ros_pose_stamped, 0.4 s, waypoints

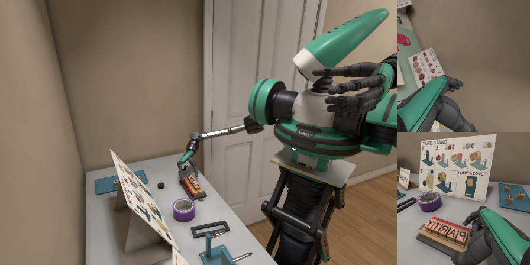R 213 -498 45, 20 58 -79, 95 -31 1, 43, tips 15 7 124, 15 87 126, 7 43 74, -10 40 66, -22 40 58. L 426 130 635, 54 -84 -9, -82 -55 18, 96, tips 15 12 123, 21 -106 124, 4 -106 125, -13 -107 122, -28 -104 102. Base. Camera 929 277 718, -66 -65 -38, -70 72 -1
right_pose: {position: {x: 0.2129, y: -0.4981, z: 0.0452}, orientation: {x: -0.763, y: -0.558, z: -0.266, w: 0.187}}
right_gripper: {position: 0.0431}
right_thumb: {thumb_x: 0.0153, thumb_y: 0.0068, thumb_z: 0.1241}
right_index: {index_x: 0.0150, index_y: 0.0866, index_z: 0.1257}
right_middle: {middle_x: 0.0065, middle_y: 0.0432, middle_z: 0.0738}
right_ring: {ring_x: -0.0103, ring_y: 0.0402, ring_z: 0.0660}
right_little: {little_x: -0.0216, little_y: 0.0397, little_z: 0.0584}
left_pose: {position: {x: 0.4263, y: 0.1300, z: 0.6345}, orientation: {x: 0.677, y: -0.290, z: 0.561, w: 0.377}}
left_gripper: {position: 0.0960}
left_thumb: {thumb_x: 0.0151, thumb_y: 0.0120, thumb_z: 0.1231}
left_index: {index_x: 0.0211, index_y: -0.1056, index_z: 0.1242}
left_middle: {middle_x: 0.0040, middle_y: -0.1062, middle_z: 0.1253}
left_ring: {ring_x: -0.0126, ring_y: -0.1069, ring_z: 0.1215}
left_little: {little_x: -0.0281, little_y: -0.1044, little_z: 0.1022}
base: {forward: 0.0000, left: 0.0000, turn_left: 0.000}

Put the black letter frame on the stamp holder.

right_pose: {position: {x: 0.2195, y: -0.4866, z: 0.0767}, orientation: {x: -0.754, y: -0.572, z: -0.260, w: 0.190}}
right_thumb: {thumb_x: 0.0153, thumb_y: 0.0065, thumb_z: 0.1241}
right_index: {index_x: 0.0151, index_y: 0.0869, index_z: 0.1257}
right_middle: {middle_x: 0.0062, middle_y: 0.0437, middle_z: 0.0735}
right_ring: {ring_x: -0.0103, ring_y: 0.0402, ring_z: 0.0662}
right_little: {little_x: -0.0212, little_y: 0.0393, little_z: 0.0591}
base: {forward: 0.0001, left: 0.0002, turn_left: 0.000}
